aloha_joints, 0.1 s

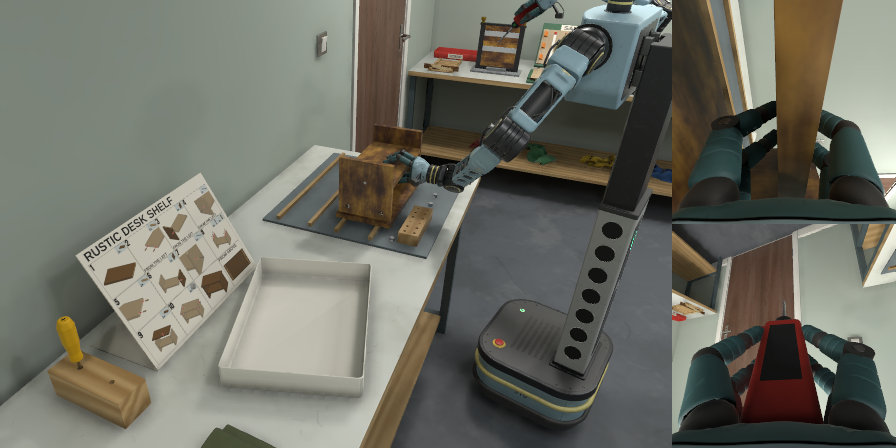R joints 100 106 -76 127 80 -67 -62, 458 -436 515, 74 -6 -67, 8 100 0, 35, tips 18 -27 129, 19 24 129, -19 25 130, -19 -24 130. L joints 21 46 -73 78 -70 -65 -42, 544 339 153, 97 23 3, -3 -1 100, 9, tips 19 15 130, 19 -10 129, -19 -10 130, -19 15 131. Torso joints 867. Base. Camera -264 1684 869, 52 -68 -52, -79 -61 1
[0.364, 0.809, -1.269, 1.362, -1.230, -1.141, -0.735, 0.08, 0.019, 0.015, 0.130, 0.019, -0.010, 0.129, -0.019, -0.010, 0.130, -0.019, 0.015, 0.131, 1.741, 1.855, -1.326, 2.223, 1.402, -1.173, -1.079, 0.31, 0.018, -0.027, 0.129, 0.019, 0.024, 0.129, -0.019, 0.025, 0.130, -0.019, -0.024, 0.130, 0.867, 0.000, 0.000, 0.000]

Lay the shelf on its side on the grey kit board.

[0.403, 0.778, -1.307, 1.343, -1.247, -1.118, -0.732, 0.00, 0.019, -0.018, 0.111, 0.019, 0.033, 0.087, -0.019, 0.034, 0.086, -0.019, -0.032, 0.094, 1.740, 1.863, -1.328, 2.230, 1.402, -1.170, -1.079, 0.18, 0.019, 0.004, 0.115, 0.020, -0.021, 0.100, -0.018, -0.019, 0.103, -0.018, 0.020, 0.102, 0.869, 0.004, -0.002, 0.034]
